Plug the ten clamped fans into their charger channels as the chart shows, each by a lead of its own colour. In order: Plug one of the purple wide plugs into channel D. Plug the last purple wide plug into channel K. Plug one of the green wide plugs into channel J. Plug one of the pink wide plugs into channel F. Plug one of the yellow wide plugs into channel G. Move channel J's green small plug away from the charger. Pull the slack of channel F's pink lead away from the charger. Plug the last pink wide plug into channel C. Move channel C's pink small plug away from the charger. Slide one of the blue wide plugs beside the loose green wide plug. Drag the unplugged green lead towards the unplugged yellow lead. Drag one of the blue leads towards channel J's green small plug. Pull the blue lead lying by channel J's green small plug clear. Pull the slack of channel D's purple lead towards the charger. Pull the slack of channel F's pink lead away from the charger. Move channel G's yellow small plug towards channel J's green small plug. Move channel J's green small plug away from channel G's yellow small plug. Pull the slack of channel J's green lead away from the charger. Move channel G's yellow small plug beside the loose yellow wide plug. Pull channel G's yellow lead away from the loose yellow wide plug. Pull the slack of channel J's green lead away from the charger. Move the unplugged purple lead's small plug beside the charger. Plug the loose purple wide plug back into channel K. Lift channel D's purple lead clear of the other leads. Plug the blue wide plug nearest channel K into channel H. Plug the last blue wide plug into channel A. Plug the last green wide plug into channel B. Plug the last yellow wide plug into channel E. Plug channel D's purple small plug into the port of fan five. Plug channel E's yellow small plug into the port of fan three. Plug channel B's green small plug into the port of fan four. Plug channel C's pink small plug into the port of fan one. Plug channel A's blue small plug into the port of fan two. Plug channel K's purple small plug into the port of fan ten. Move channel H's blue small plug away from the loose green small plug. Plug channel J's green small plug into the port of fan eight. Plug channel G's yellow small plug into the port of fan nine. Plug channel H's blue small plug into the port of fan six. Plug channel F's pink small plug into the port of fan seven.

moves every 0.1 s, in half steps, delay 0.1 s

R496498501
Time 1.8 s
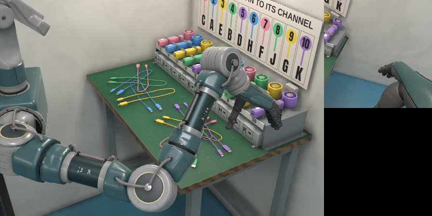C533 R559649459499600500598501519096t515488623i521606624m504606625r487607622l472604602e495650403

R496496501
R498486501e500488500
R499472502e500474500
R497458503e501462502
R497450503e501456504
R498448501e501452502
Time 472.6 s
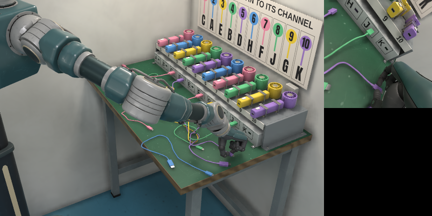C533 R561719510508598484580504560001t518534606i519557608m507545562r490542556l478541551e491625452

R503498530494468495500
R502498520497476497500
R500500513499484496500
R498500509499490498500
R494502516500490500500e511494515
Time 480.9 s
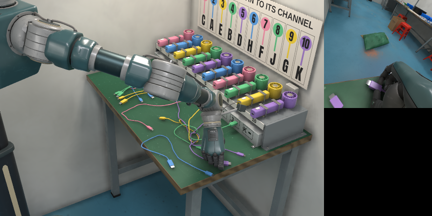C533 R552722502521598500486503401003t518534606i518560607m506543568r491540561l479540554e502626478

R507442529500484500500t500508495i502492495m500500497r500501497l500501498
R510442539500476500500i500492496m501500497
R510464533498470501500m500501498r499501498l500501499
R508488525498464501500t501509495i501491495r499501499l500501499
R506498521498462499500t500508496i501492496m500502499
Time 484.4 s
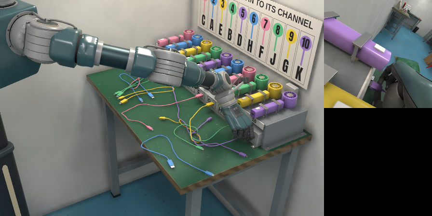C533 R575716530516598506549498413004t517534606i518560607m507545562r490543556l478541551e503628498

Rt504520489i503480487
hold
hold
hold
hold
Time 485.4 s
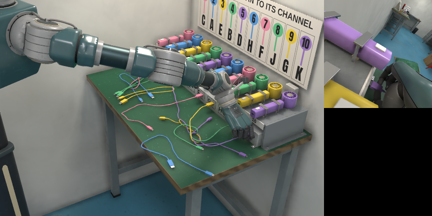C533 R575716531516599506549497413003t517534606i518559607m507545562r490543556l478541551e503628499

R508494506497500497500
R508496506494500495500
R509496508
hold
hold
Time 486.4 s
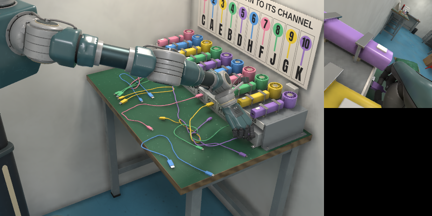C533 R575716531517598505549496413003t516535606i518560608m507545562r490543556l478541551e503628500

R489496497502498501500
R489498497
R495498497t503515493i503484490l500501500
R500498500t503510496i502488493m500500499r500501499l500501499
R502498501t502507497i501490494
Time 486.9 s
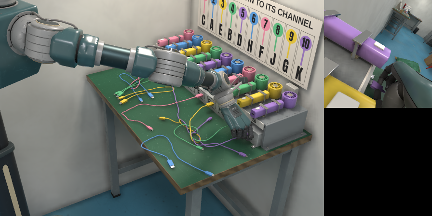C533 R574716531516599506549497413003t518535606i519560608m507545562r490543556l478542551e503627497

R503498503m500499500
R503498503t502510496m500500501l500500501
R503498503t503512495i503488493r499500501
R503496503t503514493i503486491
R504496505t503516492i503484490
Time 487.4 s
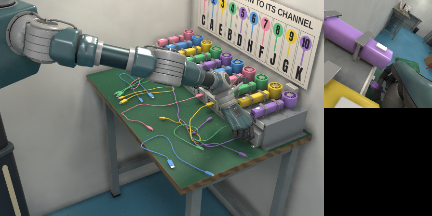C533 R575716531516599506549497413004t517534606i520559608m507545562r490544555l478542551e503628499

R504496507t504518491i502482488
R506498506t505520490i503481487
hold
hold
hold
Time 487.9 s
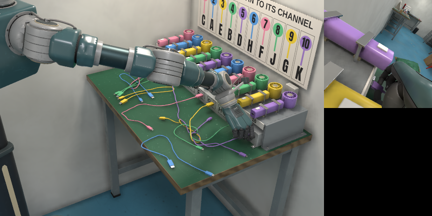C533 R575716531516599506549497413003t517534606i518559608m507545562r489544556l478542551e503629500

R502496501499500498500
R504494499
R506494498504500499500
R507494502509500502500
R508494506504500499500
R507496510496500495500
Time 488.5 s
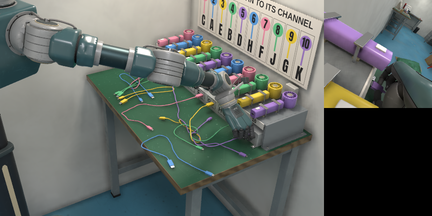C533 R575716531517598508549498413003t517534606i518559608m507545562r489544556l478542551e503628498

R509496510491500492500
R512496507492500494500
R513494509498500499500t504520488i504481488
R512496511505500503500
R513496509510500505500
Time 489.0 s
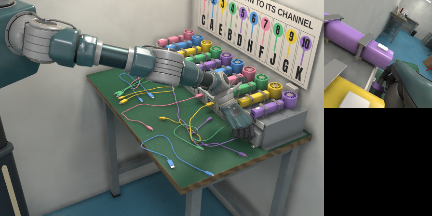C533 R576716531520598503549492413003t515534606i518559608m507545562r489544556l478542551e503629502

R514496504510500505500
R511496507
R505496511498500499500
R503496511495498497500
R500496508
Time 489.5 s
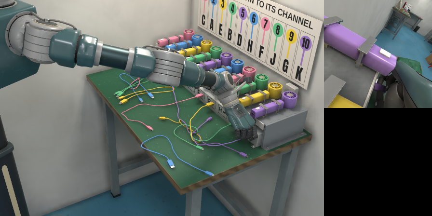C533 R578716531518598507548497413001t511536605i519559607m507545562r489544556l478542551e503629501

hold
R500496508500500500500
hold
hold
Rt504509496i502490495
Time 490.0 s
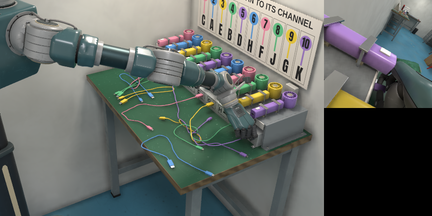C533 R577716531519598505548495413001t512536605i519559608m507545562r489544556l478542551e503629501

Rt500499500i500499500
Ri500501500
R500498508t500498500
Rt501498500i500501499
Rt500497500
Rt502495501i499503499m500499504r500498503l500499501
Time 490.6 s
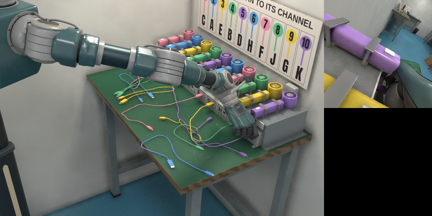C533 R578716533519598506549496413006t511533605i518563608m507545562r489544556l478542551e503629502

Rt504496501i499504499m500498507r500499503l501497503
Rt505497501m500498507r500499505l501497505
Ri500501500m500499507r500499503l501499504
R488500495504500499500m500500505r501497504l501500503
R474502489511500495500t501500500r501498503
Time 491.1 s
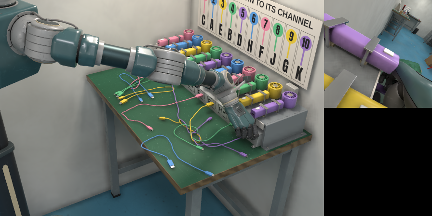C533 R578716533519598506549496413011t516528606i518566607m507543572r490541561l478540556e503629502

R471502486511500495500r500499503l500500502
R483500491508500498500r500500502l500500502
Rr500500502
Rm500500501
R496498501l501500501
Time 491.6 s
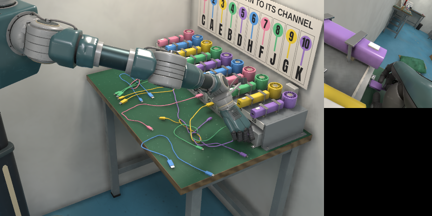C533 R574717531521597512549500413011t517528606i518566607m507543574r490540565l478540559e503627494

hold
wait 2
Rt501502500i500498500
Rt500505500i500496500
Ri500496500
Rt500503500i500495500
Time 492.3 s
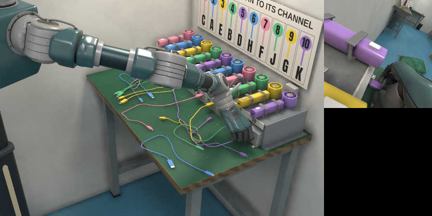C533 R574717531521597512549500413007t517531606i518564607m507543574r490540566l479540559e503627494

Ri500495500
Rt500501500i500501500
Rt501504497i501494496m500500498r500501499l500500499
Rt502512493i503487492m500500497r500500497l500500497
Rt502517490i504481489m500500497
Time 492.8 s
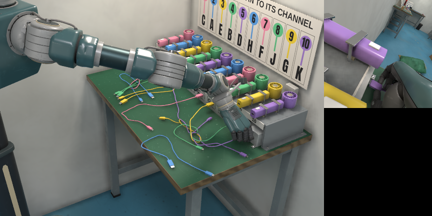C533 R574717531521597512549500413004t517534606i518562607m507543574r490540566l479540559e503627494

Ri503483490m500500497r500500497l500500497
Rt502518490i503482490m500500497r500500497
Rm500500497r500500497l501501498
Rm500500497r500500497l501501498
Rm500500497r500500497l500501498
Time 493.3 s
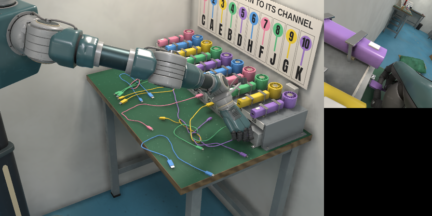C533 R574717531521597512549500413002t518535605i519559607m507543568r491540560l479540555e503627494

hold
R500496500m500500497r499501498l500500498
R501496498502500501500
R502496499499500498500
R503496503492500494500m500501498r500501499l500501499
R502498508
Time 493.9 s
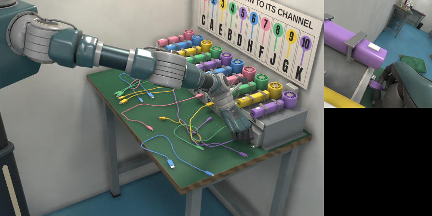C533 R575717531521597513549501413002t517535606i518559607m507543564r490541557l479541552e503627494

R506498505502500501500
R507496504512500507500m500501500r500502499
R506496506517500509500
R505496511
R509496508498498499500
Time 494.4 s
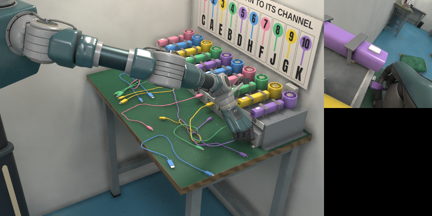C533 R575717531520597514548503413002t515536605i518560607m507545563r490542556l478542551e503627494

R509496510488498493500
R508496514484500490500
R507496517
R508496514504498501500
R507496510510498505500
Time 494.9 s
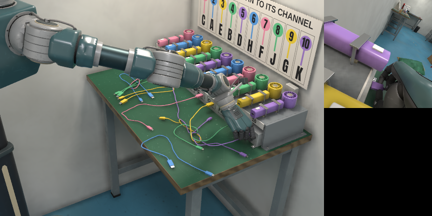C533 R576717531523597509548496412002t514536604i518560607m507545563r490543556l478542551e503629498

R502496508t507516492
hold
R500496508
R502496508
hold
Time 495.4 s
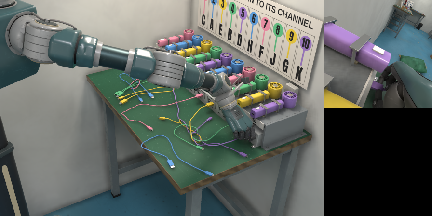C533 R576717531521597513549501413002t515536605i518560607m507545563r490543556l478542551e503628496

hold
Rt503509496i502490495
Rt499500500i500499500
Rt500499500i500501500
Rt501498500
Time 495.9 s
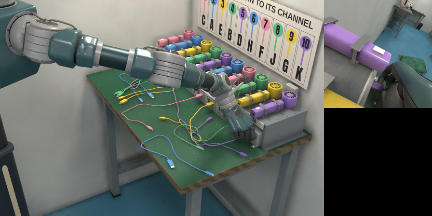C533 R577716532521597513549501413003t514535605i518561608m507545563r490543556l478542551e503628497

Rt501497501i500501499
Rt501497501i500501499
Rt500496500i500503499
Rt500498499
Rm500500501
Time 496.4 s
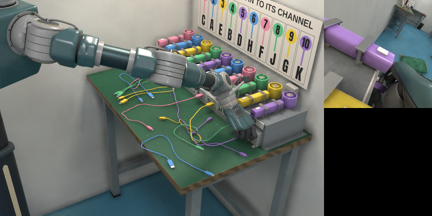C533 R577716533521597513549501413010t515530605i518564607m507545563r490543556l478542551e503628497

Rt501499501i500500501m500499505r500499502l500499501
R490488495m500498507r500498506l501498505
R479470487t502499501m500498508r500498505l500498504
R462456491500498500500m500500506l501498504
R437454505500496500500r500498503l501498503
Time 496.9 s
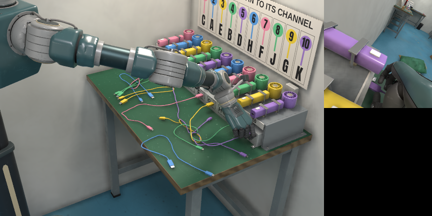C533 R575713531521597513549501413010t517529606i518565608m507543571r490541561l478540555e504626494

R417462523500492500500r500498503
R410470534500490500500m500500501r500500502l500500502
R409480538501490502500r500500502
R408488542501490502500e502490499
R406494543500490500500r500500502l500501501
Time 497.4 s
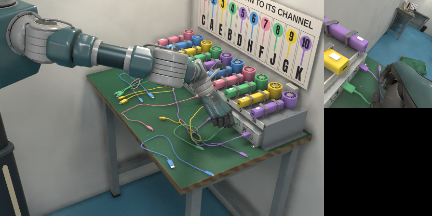C533 R556705537520597515555501416011t517529606i518565608m507544574r490539564l479538558e504620484

R407496545500490500500r500501501
R406498543501490502500
R406498543501490502500
R426498533500492500500
R462498518
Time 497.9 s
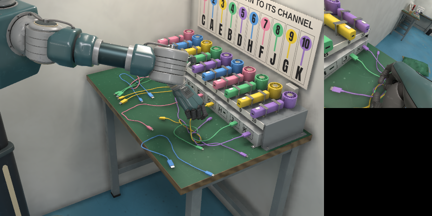C533 R531705549518597517563502422011t517529606i518565608m507544574r490540566l479539559e504620487

hold
hold
R500498500499524504500
R502498501498548507500
R504500505497562509500
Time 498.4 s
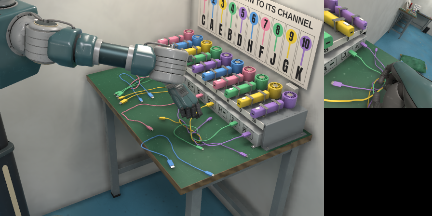C533 R529704550518597515554502416011t517529606i518565608m507544574r490540566l479539559e504621490

R504500505497562509500
R505498503497562511500
R504496501499562511500
R504498501501562510500
R504498501501562510500
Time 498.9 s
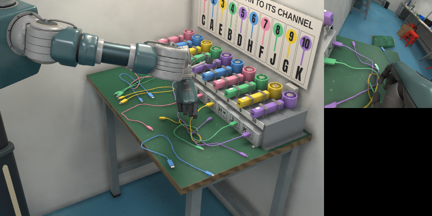C533 R530704550514599503502503400011t517529606i518565608m507544574r490540566l479539559e504625501

R505498503503562510500
R505498503503562510500
R506500500504562507500
R506498500506560506500
R507498502508560506500
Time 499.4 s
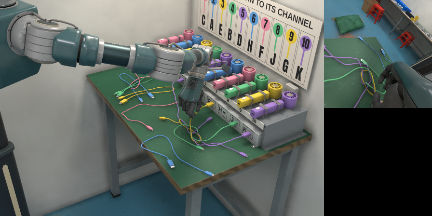C533 R532705551507600500448504414011t517529606i518565608m507544574r490540566l479539559e502629508

R505498503508562506500
R504498501508562506500
R504498501508562506500
R506498500509562503500
R506498500511562503500
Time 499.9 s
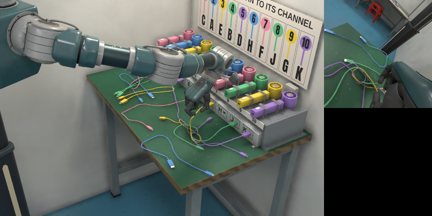C533 R534705552502600504411504455011t517529606i518565608m507544574r490540566l479539559e502631508

R506498498511560501500
R504500499511560501500
R502506501513562500500
R502512501514562498500e499506442
R501516502513560496500e495502437
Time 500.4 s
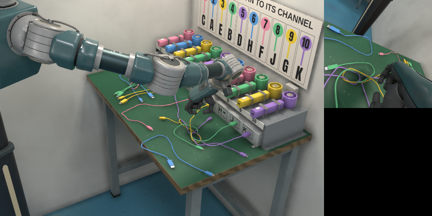C533 R536706552506599512400505509011t517529606i518565608m507544574r490540566l479539559e502633497

R499518502513560496500
R499520502515562495500
R499520502513558494500
R498510501509536495500
hold
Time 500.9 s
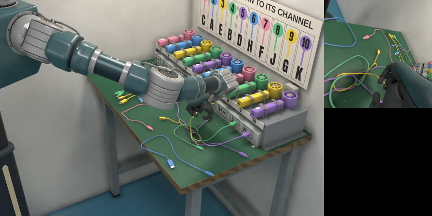C533 R538711553517597516418505557011t517529606i518565608m507544574r490540566l479539559e500633480

hold
R498500501502500499500
hold
hold
R500516506t500502500i500497500
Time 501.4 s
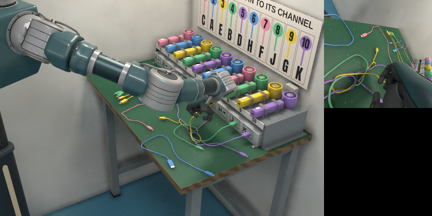C533 R538711553518597517420505560011t517529606i518565608m507544574r490540566l479539559e499633478

R506536513i500498499
R507548517498500501500t501506498i501494497m500500498r500500498l500500498
R508544514t500501500i500499500m499500500r499500500l501500500
R503534510t500503499i500496499m500500499r500500499l500500499
R501524502t500499502i500502502m500500502r500500501l500500501
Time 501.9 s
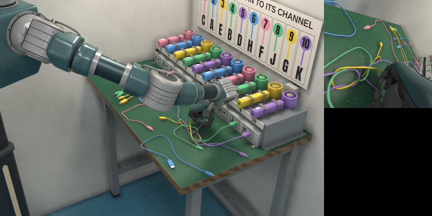C533 R540720556518597517420504560005t518533605i518561607m506543573r490540565l479539559e499638485

R498516501t500499501i500502501m500500501r500500501
R496512501
R496508501
Ri499502501
Ri499502502
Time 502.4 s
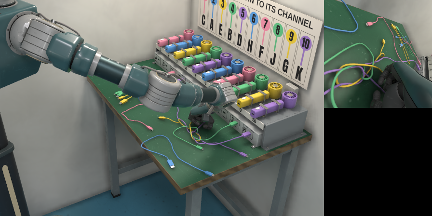C533 R540723557518597517420504560005t518532606i519561606m506543574r490540566l479539559e498641488

Ri499503503
R498504499t500503500i500500502
Rt500505500i500497502
hold
Rt500503500i500497501
Ri500496501
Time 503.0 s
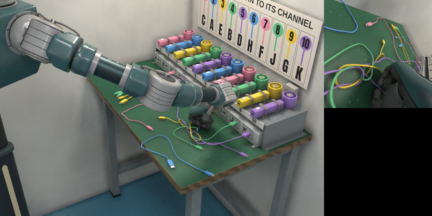C533 R540723557518597517420504559000t518536606i518559607m506543574r490540566l479539559e498641488

Rt500501500
Rt500502500i500496501
Rt500502500i500496501
Rt500504500
Rt500504500i500496501
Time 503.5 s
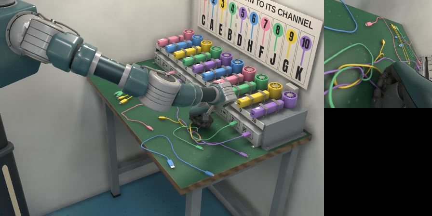C533 R540723557518597517420504559000t518539607i519555607m506543574r490540566l479539559e498641488

Rt500504499
Rt500505499i501496500
Rt500505499i501495499
Rt501504497i501497498
Rt501512492i502489493m500500498r500501498l500500498
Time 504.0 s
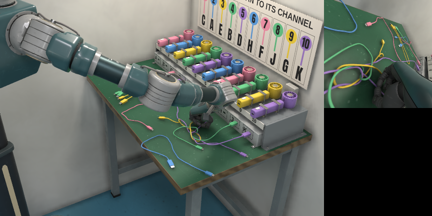C533 R540723557518597517420504560000t518541608i519554608m506543574r490540566l479539559e498641488

Rt503518486i504483488m500500497r500500497l501500497
Rt503521485i504480487m500500497r500500497
Ri504481487m500500497r500500497l501501497
Rm500500497r500500497
Rm500500497r500500497l500500498
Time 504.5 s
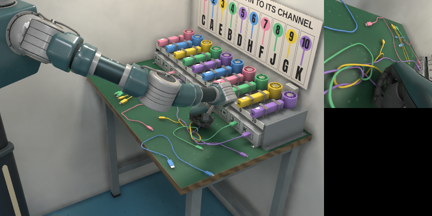C533 R540723557518597517420504560000t518542607i519554607m506544570r490540562l479540555e498641488

R498506494499496498500m500500497r500500497l500500498
R498502499497474497500m500500497l500500498
R497500503494452495500m500500497r500501497l500501498
R494498508492440494500m500500497l500501498
R492498509492438494500m500501498
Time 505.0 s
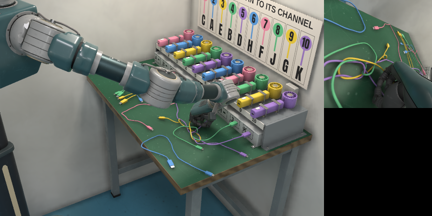C533 R540723557516597519409507541000t518541607i519554607m506544565r490541558l479540552e499641494

R490496509494436494500m500501498r500501499l500501499
R490496507494436494500
R491496505494436494500r499501499
R491496505496436493500r499501499
R490496503496436493500
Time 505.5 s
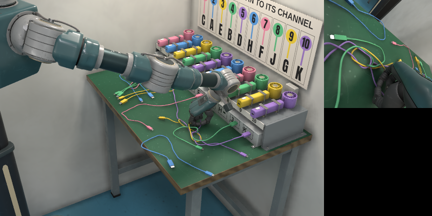C533 R539723560509597521402513486000t518541607i519554607m506545563r490542556l478542551e498640512

R489496499495438491500t503519486i504482488r500501499
R489496499497438490500t502514490i503486492m500501499r500501499
R489498497498438492500t501511493i502489494l500501499
R489498499498438494500
R489496499498442494500t501510493i502490494
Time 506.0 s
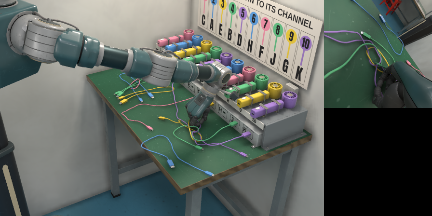C533 R537723560503597523425518436000t518541607i519554608m506546562r490543555l478542550e497638518

R493498498499462496500l501499501
R495498497m500500501
Rr500500501
hold
hold
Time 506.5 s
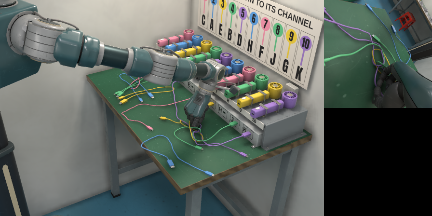C533 R536722560500597523442519421000t519541607i520553608m506546563r490543556l478542551e498637517

hold
hold
hold
R496498499
hold
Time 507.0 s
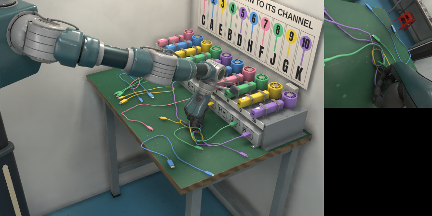C533 R536722560500597523441518421000t519541607i520553608m506546563r490543556l478542551e498637517

hold
hold
R493498498498486494500
R493498498497472489500
R494496500496466487500
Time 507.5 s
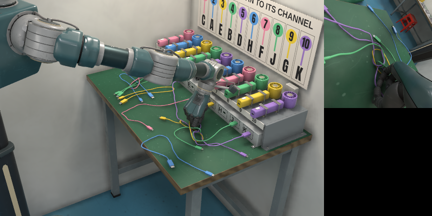C533 R536723560501598522447519418000t519541607i520553608m506546563r490543556l478542551e498637517

R496498499494468487500
R496498499495466489500
R496498499495468489500
R496498499498480492500
hold
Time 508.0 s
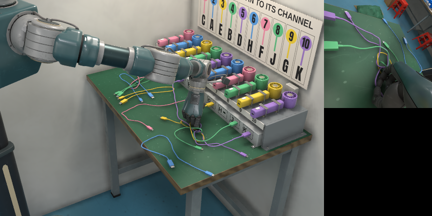C533 R535722560505598519474519405000t519541607i520553608m506546563r490543556l478542551e500634514

hold
hold
Ri501491495
Rt499505496i500496497m500499503r500499502l500499501
Rt499496499i499504499m500498507r500499504l501498505
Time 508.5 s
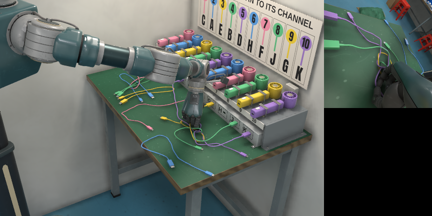C533 R535722560505598519475520405000t519541607i519553608m506546563r490543556l478542551e500634513

Rt499491500i499509500m500498511r500498508l500499505
Rt499490500i499509500r500499505l500499504
Ri499508500r500500502
Rt500496500i499505500m500501502r500500503l500500502
hold
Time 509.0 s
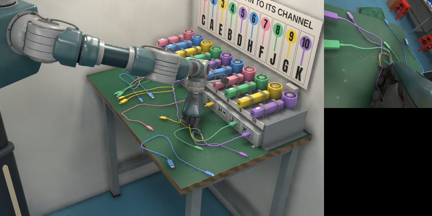C533 R535723560505598519475520405008t518531606i518564607m506543574r490541563l478539557e500634513

R498496499t500499500i500501500r500499503l501500503
R497488497498504501500t500504499i501496499m500500498r500499500l501499501
R497478497496508501500t500507497i501493497m500500497r500500497l501500498
R495466497499518502500t501510496i502491496m500500497
R492456500502526506500t501507497i501494498m500500497r500500497l501500497
